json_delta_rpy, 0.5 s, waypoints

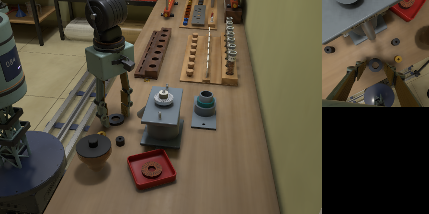R 666 -278 27, 0 0 -100, -58 -81 0, 72. Camera 940 -1075 637, -13 81 -57, 99 16 1

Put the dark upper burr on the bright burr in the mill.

{"arm": {"position": {"x": 0.1, "y": 0.0, "z": -0.3}, "grip": 0.25}}
